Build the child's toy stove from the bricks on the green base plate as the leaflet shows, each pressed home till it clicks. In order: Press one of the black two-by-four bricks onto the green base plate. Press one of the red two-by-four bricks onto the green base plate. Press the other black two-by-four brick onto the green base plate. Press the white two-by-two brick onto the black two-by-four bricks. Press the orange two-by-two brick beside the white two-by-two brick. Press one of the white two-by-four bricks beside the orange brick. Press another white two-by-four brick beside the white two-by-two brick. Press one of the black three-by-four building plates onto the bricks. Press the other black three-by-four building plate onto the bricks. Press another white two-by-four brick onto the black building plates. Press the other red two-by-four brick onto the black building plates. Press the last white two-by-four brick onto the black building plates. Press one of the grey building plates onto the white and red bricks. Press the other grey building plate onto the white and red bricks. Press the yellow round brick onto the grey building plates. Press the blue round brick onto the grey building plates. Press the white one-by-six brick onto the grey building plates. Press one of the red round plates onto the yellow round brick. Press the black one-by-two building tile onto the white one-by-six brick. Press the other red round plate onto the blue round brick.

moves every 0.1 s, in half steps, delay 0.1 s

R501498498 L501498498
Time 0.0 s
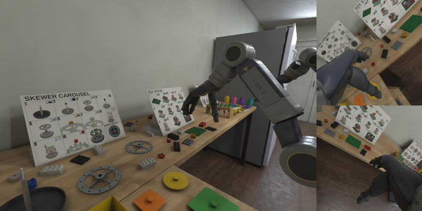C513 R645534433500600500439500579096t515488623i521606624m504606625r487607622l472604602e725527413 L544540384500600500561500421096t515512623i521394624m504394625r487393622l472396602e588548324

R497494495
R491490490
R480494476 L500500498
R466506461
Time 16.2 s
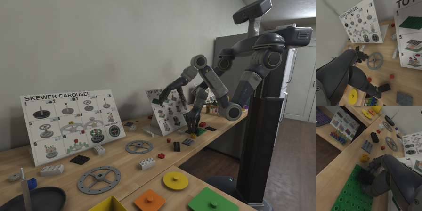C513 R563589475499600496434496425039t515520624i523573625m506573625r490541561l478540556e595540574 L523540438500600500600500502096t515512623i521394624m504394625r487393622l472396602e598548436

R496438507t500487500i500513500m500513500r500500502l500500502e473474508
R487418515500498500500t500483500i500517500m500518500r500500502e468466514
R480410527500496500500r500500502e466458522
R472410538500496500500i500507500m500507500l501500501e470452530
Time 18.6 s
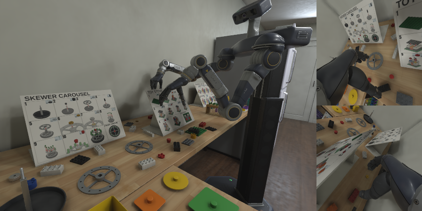C513 R503539539500600499444499417074t515502624i523591626m507591625r490540566l478539560e583506595 L523540438500600500600500502096t515512623i521394624m504394625r487393622l472396602e598548436

R474592537502520501500
R477594534500518502500e510534491
R480596529500516502500
R484596527500514502500
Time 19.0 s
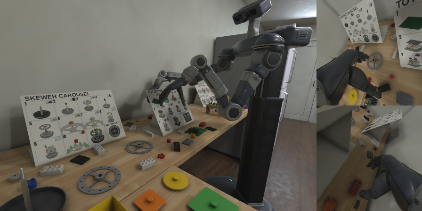C513 R497561548500600499432500426074t515502624i523591626m507591625r490540566l478539560e586515593 L523540438500600500600500502096t515512623i521394624m504394625r487393622l472396602e598548436

R490592519500512502500
R495584512502508501500
R498562507502504501500
R500540502e497508488
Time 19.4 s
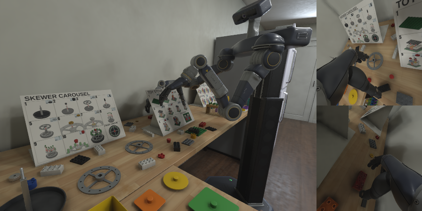C513 R494581552500600500427500432074t515502624i523591626m507591625r490540566l478539560e587523588 L523540438500600500600500502096t515512623i521394624m504394625r487393622l472396602e598548436

R502518500
hold
hold
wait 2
R501504498500502498500
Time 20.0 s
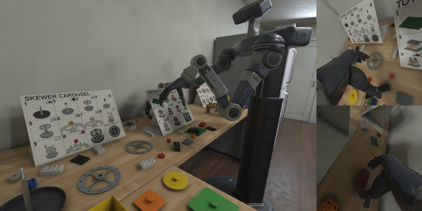C513 R494584552499600500427500432074t515502624i523591626m507591625r490540566l478539560e587524587 L523540438500600500600500502096t515512623i521394624m504394625r487393622l472396602e598548436

R501512498
R503516497
R503520497
R502520500
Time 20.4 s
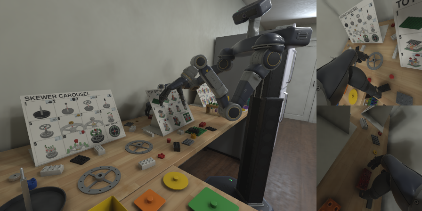C513 R494588552500600500426500432074t515502624i523591626m507591625r490540566l478539560e587525586 L523540438500600500600500502096t515512623i521394624m504394625r487393622l472396602e598548436

R502514500
R502506500
hold
hold
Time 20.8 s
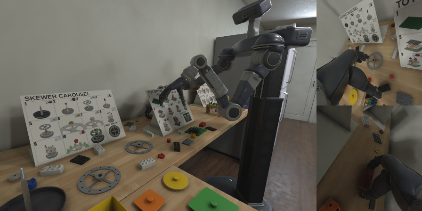C513 R494591552500600500426500432074t515502624i523591626m507591625r490540566l478539560e587526584 L523540438500600500600500502096t515512623i521394624m504394625r487393622l472396602e598548436

Rt500505500i500497500m500496500
Rt500506500i500496500m500495500
Rm500495500
Rt500505500i500496500m500495500
Rt500505500i500496500m500495500
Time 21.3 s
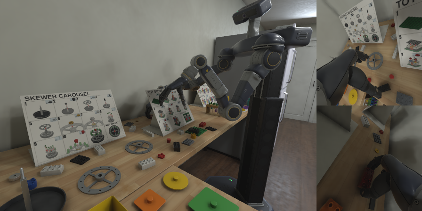C513 R494591552500600500426500432065t515508624i523588626m506586625r490540566l478539560e587526584 L523540438500600500600500502096t515512623i521394624m504394625r487393622l472396602e598548436

Ri500496500m500495500
Rt500499500i500496500m500501500
Rt500506500i500498500m500498500
Rt501520499i500493500m500492499r500500498l501501498
Rt502532495i499487499m499485497r500500497
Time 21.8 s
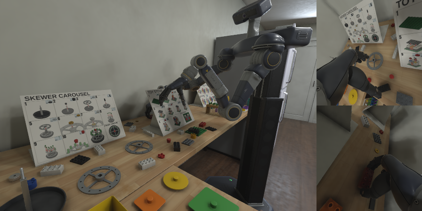C513 R494591552500600500426500432062t515508624i524584626m506585625r490540566l478539560e587526584 L523540438500600500600500502096t515512623i521394624m504394625r487393622l472396602e598548436

Rt503534493i499484498m499483496l501500497
Rt503534493i499482498m499482496r500500497l501500497
Rr500500497
Rm500482496r500500497l500500498
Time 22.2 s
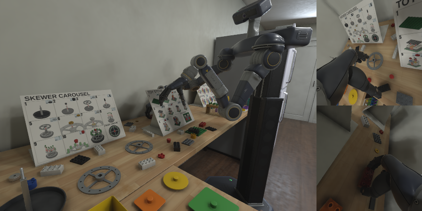C513 R494591552500600500426500432058t515512625i524584626m506584625r490540563l479539557e587526584 L523540438500600500600500502096t515512623i521394624m504394625r487393622l472396602e598548436

Rr500500497l500500498
R504496499
R504480499t502534492r500501497l500501498
R504460499
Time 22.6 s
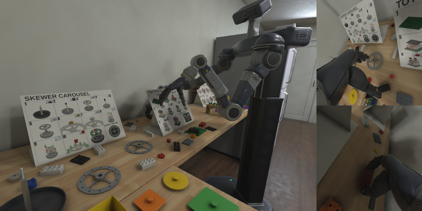C513 R494590551500600500426500432058t515511625i524584626m507584625r490540560l479539554e587526584 L523540438500600500600500502096t515512623i521394624m504394625r487393622l472396602e598548436

R503432497500498500500
R507410494500494500500r500501498l500501498e494466526
R512398491500490500500e492458529
R515394486500488500500e491458523
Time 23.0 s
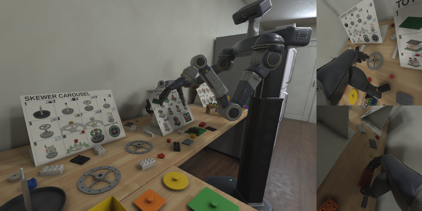C513 R495576551500600500428500431058t515512625i524584626m507584625r490541557l478541552e587522589 L523540438500600500600500502096t515512623i521394624m504394625r487393622l472396602e598548436

R518394481500486500500r499502499l500501499e488458517
R522396478500482498500e484458512
R525396475500480498500e483458508
R529398468500478500500e483456506
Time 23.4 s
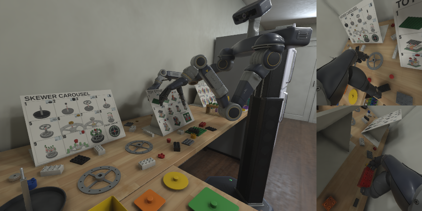C513 R498553547500600500436500423058t515512625i524584626m507584625r490543556l478542551e585513594 L523540438500600500600500502096t515512623i521394624m504394625r487393622l472396602e598548436

R536402462500474500500e482456502
R542408459500472498500e479458497
R548416451500468498500e478462493
R552426442500466500500e479470489
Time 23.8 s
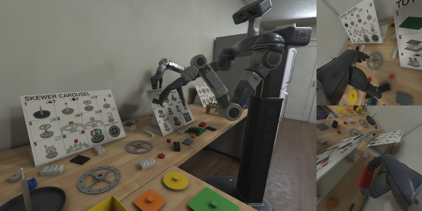C513 R506531540500600500452500412058t515512625i524584626m507584625r490543556l478542550e582503595 L523540438500600500600500502096t515512623i521394624m504394625r487393622l472396602e598548436

R560444434500464500500e480480484
R567464428500464498500e479488480
R570486424500462498500e483500479
R570506424500462500500e484512477
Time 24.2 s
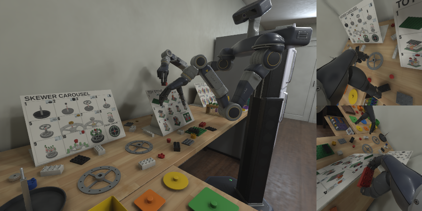C513 R519519526500600501477501403058t515512625i524584626m507584625r490543556l478542550e578498593 L523540438500600500600500502096t515512623i521394624m504394625r487393622l472396602e598548436

R572522423500464500500e486520475
R571534425500466498500e487526472
R570544430500466498500e489530472
R568552432498466499500e491536469
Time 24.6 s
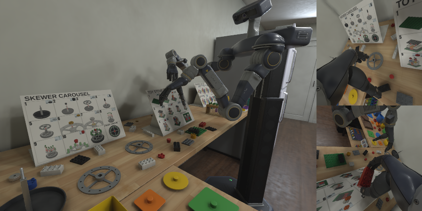C513 R534523509500600501506501400058t515512625i524584626m507584625r490543556l478542550e575502588 L523540438500600500600500502096t515512623i521394624m504394625r487393622l472396602e598548436

R565560437498466500500e492536467
R562566442500466500500e492534465
R560570449500464500500e493536463
R557574453500464500500e497538462
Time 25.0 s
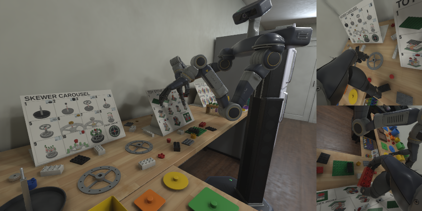C513 R549537495500600501532501405058t515512625i524584626m507584625r490543556l478542550e573510581 L523540438500600500600500502096t515512623i521394624m504394625r487393622l472396602e598548436

R554580458500464500500e499536463
R551584465498464500500e502536465
R549590472498464500500e506536466
R544592477500466500500e508536465
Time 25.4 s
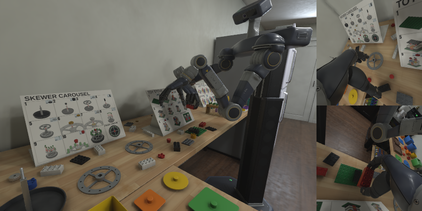C513 R560555485500600501557501418058t515512625i524584626m507584625r490543556l478542550e573518573 L523540438500600500600500502096t515512623i521394624m504394625r487393622l472396602e598548436

R533592484500472500500e509532469
R524586490500478500500e510530475
R515566494500488500500e508522484
R508542498498494500500
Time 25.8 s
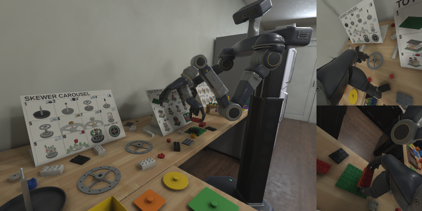C513 R568576481500600501574501433058t515512625i524584626m507584625r490543556l478542550e575525566 L523540438500600500600500502096t515512623i521394624m504394625r487393622l472396602e598548436

R502520501
hold
hold
hold
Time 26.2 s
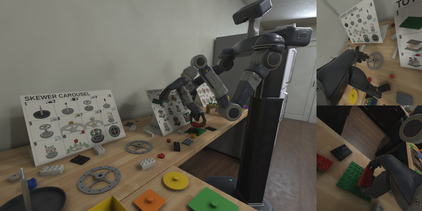C513 R569582481500600500576500435058t515512625i524584626m507584625r490543556l478542550e576527565 L523540438500600500600500502096t515512623i521394624m504394625r487393622l472396602e598548436

hold
R502500501502502500500
R502504501504504499500
R502512501
R502520501
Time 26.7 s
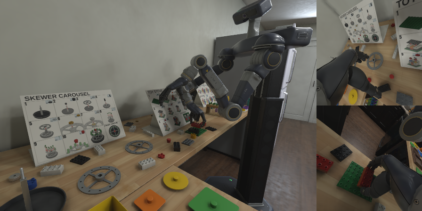C513 R569582481500600502575501434058t515512625i524584626m507584625r490543556l478542550e576527565 L523540438500600500600500502096t515512623i521394624m504394625r487393622l472396602e598548436

R502524501
R502522500
R500512498
R500504498
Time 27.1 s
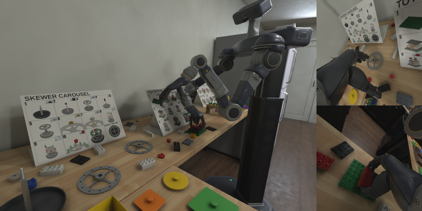C513 R569587481501600502575501434058t515512625i524584626m507584625r490543556l478542550e577529564 L523540438500600500600500502096t515512623i521394624m504394625r487393622l472396602e598548436

hold
R502502500
R502504501
R502504501
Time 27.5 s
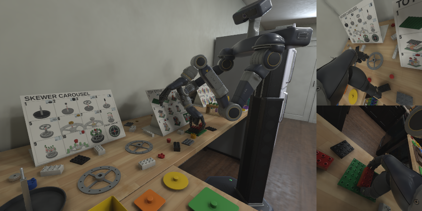C513 R568588481501600502575501434058t515512625i524584626m507584625r490543556l478542550e577530563 L523540438500600500600500502096t515512623i521394624m504394625r487393622l472396602e598548436

R502506501
R502512501
R500516502
R500520502
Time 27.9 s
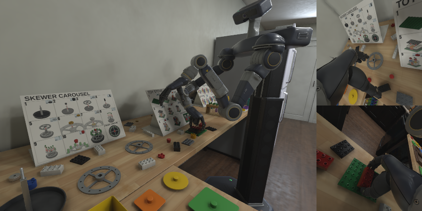C513 R569589481501600501575501434058t515511624i524584625m507584625r490543556l478542550e578530563 L523540438500600500600500502096t515512623i521394624m504394625r487393622l472396602e598548436

R500524502
R500524502
R500522502
hold
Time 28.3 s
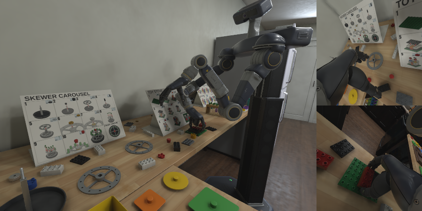C513 R569590480501600501575500434058t515511624i524583625m507583624r490543556l478542550e578530563 L523540438500600500600500502096t515512623i521394624m504394625r487393622l472396602e598548436

hold
R500510502
R502502501502502500500t502527496i499488499m499488498
R502500500500502500500t501509500i500496500m500496500
Rt500499500i500501500m500501500
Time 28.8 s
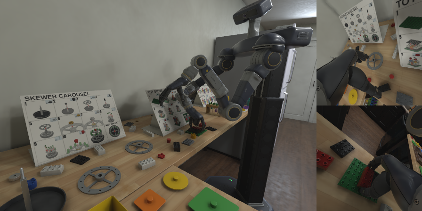C513 R569589481501600502575500433058t515511624i524583625m507583624r490543556l478542550e578531563 L523540438500600500600500502096t515512623i521394624m504394625r487393622l472396602e598548436

Rt500498500i500502500m500502500
Rt500497500i500503500m500503500
Rt500497500i500504500m500504500
Rt500494500i500506500m500506500r500498504l501498504
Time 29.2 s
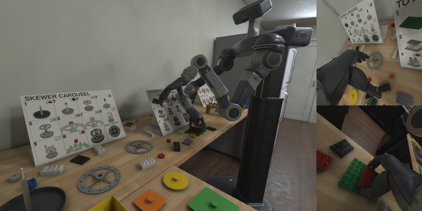C513 R569590480501600501574500433064t515507624i524586625m507586625r490543556l478542550e578531563 L523540438500600500600500502096t515512623i521394624m504394625r487393622l472396602e598548436

Rt500496500i500503500m500507501r500499504l501497504
Rt500499500m499506501r500498507l500499504
Rm499504501r500500504l500499502
Ri499499500m500499500r500500504l500500502
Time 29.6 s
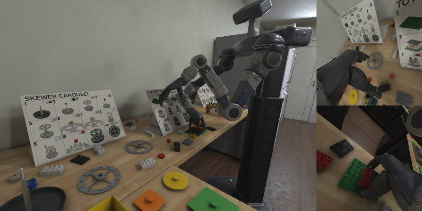C513 R569590480501600501574500433074t515503624i524590625m506593625r490541561l478540555e578531563 L523540438500600500600500502096t515512623i521394624m504394625r487393622l472396602e598548436

Rm500496500r500500502
Rr500500502l501500502
Rr500500502
Rl501500502 Lr500502500
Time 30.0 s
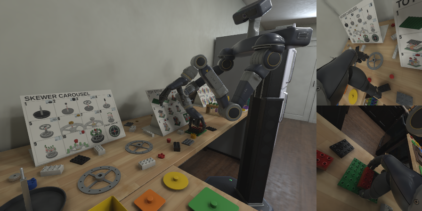C513 R569590480501600501574500433071t515504624i523589625m506590625r490541564l478539557e578531563 L523540438500600500600500502096t515512623i521394624m504394625r487393622l472396602e598548436

Rr500499501 Li501500500m501500500r500520501l501508504
Rl500500502 Li502500500r501552487l503537506
Lm502500500r502563458l507561486
Li502500500r502543447l506554461
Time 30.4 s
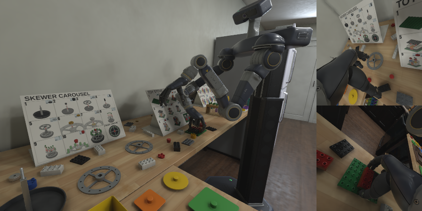C513 R569590480501600501574500433071t515504624i523589625m506590626r490540566l479539559e578531563 L523540438500600500600500502096t515512623i522395624m505394625r488431617l473420609e598548436

Lr502515460l505528455
Lr501501486l501504473
Lr500500498l500500491
R502496501 Lt500496501i500507501m500504500r500500497l500499495
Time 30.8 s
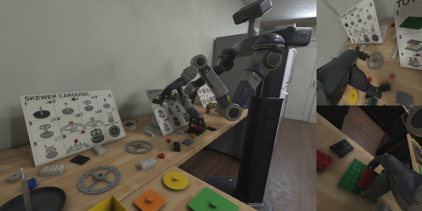C513 R569590480501600501574500433071t515504624i523589625m506590626r490540566l478539560e578531563 L523540438500600500600500502096t515512623i524395624m506394625r490460570l479461564e598548436

R502484501e492488502 L502498500500504500500t500488501i500514501m500512500l500500496
R500468500 L504496499500510500500t500489501m500512500
R494458501500506500500 L505502495500518500500t500494500i500504500m500510500
R488454501500514500500 L504512493500524500500t500495500i500501500
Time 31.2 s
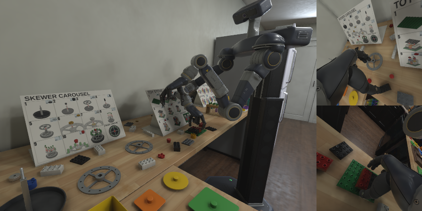C513 R568585480501600501574500433071t515504624i523589625m506590625r490540566l478539560e577529564 L523540438500600500600500496080t515501624i524408625m506405625r490460566l479461560e598548436

R475454500500522500500 L504520493500530500500t500494501i500503500r500500499l500500499
R467456502500528500500 L506524492500534502500t500497500i500502500r500499500
R461458501500530500500 L506526490500536502500
R459460500500532500500e491482514 L506528490500536500500i500499500
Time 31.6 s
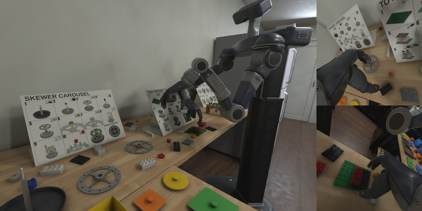C513 R562575481501600501560500420071t515504624i523589625m506590625r490540566l478539560e576526567 L524545436500600500596500472073t515497625i524410625m506408625r490460566l478461559e600549434

R457460500500534500500 L505528488500536500500l501500501
R455458501500534502500 L505528488500536500500r500501500
R453458501499534502500 L506530490500536500500
R453458501498534500500 L508530490500536500500
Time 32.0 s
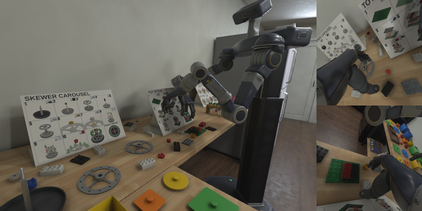C513 R552566480501600501538501407071t515504624i523589625m506590625r490540566l478539560e575523569 L525552433500600500584500447074t515498624i524409625m506408625r490460566l479461560e601550431

R453456501500534500500 L508530490500534500500
R453456501500534502500e486472503 L506530490500534502500
R453458501500534502500e486472503 L505532488500536500500
R455458501500534500500e486474501 L505532488500536500500
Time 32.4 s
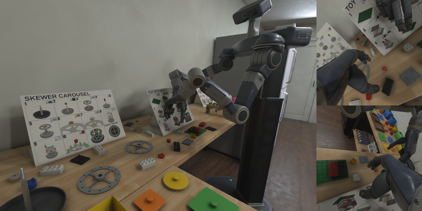C513 R540556480501600500512500401071t515504624i523589625m506590625r490540566l478539560e573518571 L526559431500600500567500426074t515498624i524409625m506408625r490460566l479461560e602549429

R459460500500530500500 L505532488500536500500
R463464501500526502500 L506532490500536500500
R473474500500520502500 L508532490500534500500
R484482500500514502500 L508532490500534502500
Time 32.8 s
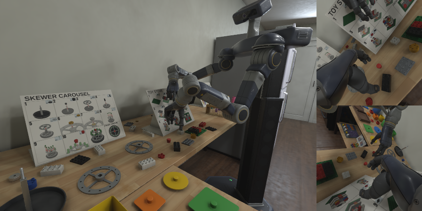C513 R531548480501600501490501401071t515504624i523589625m506590625r490540566l478539560e570513571 L527567428500600500543500410074t515498624i524409625m506408625r490460566l479461560e600548426

R492492502 L507530488500536502500
R500496502498502500500 L505530488500536500500
R502498501 L505532488500536500500
R502500501500500500500 L506534490500534500500
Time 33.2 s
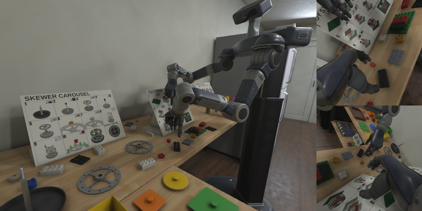C513 R529546480500600500485500401071t515504624i523589625m506590625r490540566l478539560e569512571 L528574425499600501517501401074t515498624i524409625m506408625r490460566l479461560e597545422

L506534492498530500500
L504532493498526500500
L503530495500518500500
L503526497500510500500
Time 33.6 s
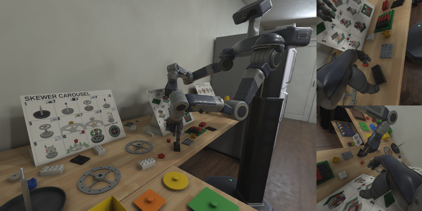C513 R529547480501600500485500401071t515504624i523589625m506590625r490540566l478539560e569512571 L528582423500600500495500400074t515498624i524409625m506408625r490460566l479461560e594543420

L504514499
hold
hold
hold
L502498501500502500500
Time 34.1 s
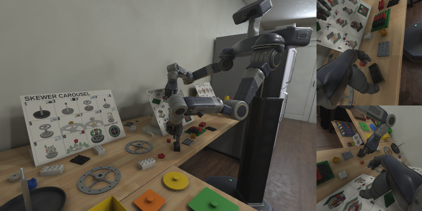C513 R529547480500600500485500401071t515504624i523589625m506590625r490540566l478539560e569512571 L529585423500600500492500400074t515498624i524409625m506408625r490460566l479461560e594542419

L502502501
L501506504
L501512504498500500500
L501518504
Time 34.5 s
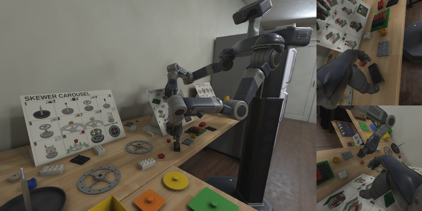C513 R529547480501600500485500401071t515504624i523589625m506590625r490540566l478539560e569512571 L528586423500600500491500400074t515498624i524409625m506408625r490460566l479461560e594542419

L502520501
L502516501
L502510501
L502504501
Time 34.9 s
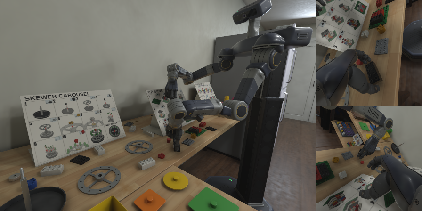C513 R529547480501600500485500401071t515504624i523589625m506590625r490540566l478539560e569512571 L528590423500600500491500400074t515498624i524409625m506408625r490460566l479461560e594543419

hold
hold
Lt500494500i500505500m500505500
hold
Lm500505500
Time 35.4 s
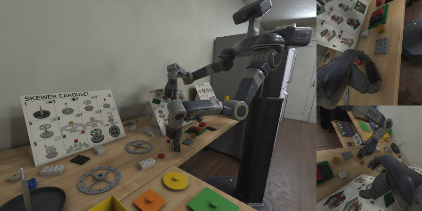C513 R529547480501600500485500401071t515504624i523589625m506590625r490540566l478539560e569512571 L528591423500600500491500400069t515495624i524411625m506411625r490460566l479461560e594543420

Lt500495500i500505500m500505500
Lt500495500i500505500m500505500
Lt499500500i500505500m500505500
Lt500493500i500502500m500502500l500500499
Lt501480498i499508499m500508498r500500497l500500498
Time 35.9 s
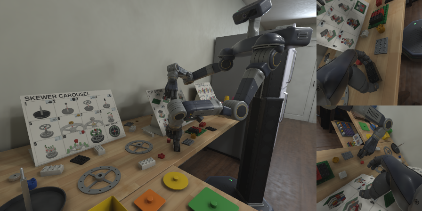C513 R529547480501600500485500401071t515504624i523589625m506590625r490540566l478539560e569512571 L528591423500600500491500400061t515493624i524417626m506416626r490460566l479461560e594543420

Lt502466494i499513499m500513497l500500497
Lt503465493i499516498m500515496r500500497
Lt503465492i499518498m500518496r500500497l501500497
Lr500500497
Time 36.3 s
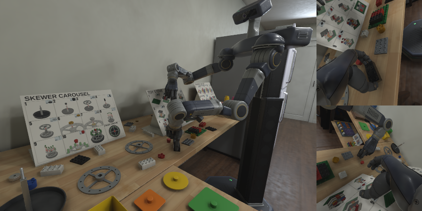C513 R529547480501600500485500401071t515504624i523589625m506590625r490540566l478539560e569512571 L528591423500600500491500400058t515489624i524416625m506416625r490460563l479461557e594543419

Lr500500497l501499498
Lr500500497l500500498
hold
Lr500499497l500500498
hold
L502496501
